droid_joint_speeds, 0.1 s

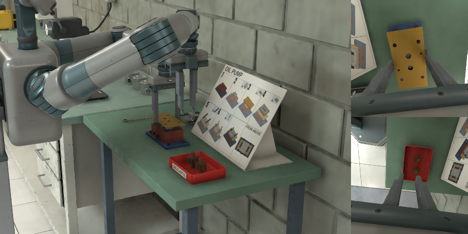R joints 138 53 -120 118 -62 87 147, 480 -302 243, 0 0 -100, 100 0 0, 30. L joints 95 19 -89 104 95 -91 -4, 549 18 91, -1 0 -100, -100 -3 1, 80. Torso joints 640. Camera -249 -1834 756, 39 87 -31, 91 -41 0

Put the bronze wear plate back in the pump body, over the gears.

[0.00, 0.00, 0.00, 0.00, 0.00, 0.00, 0.00, 0.77, -0.01, -0.02, -0.03, 0.02, -0.07, 0.01, 0.03, 0.45, 0.000]
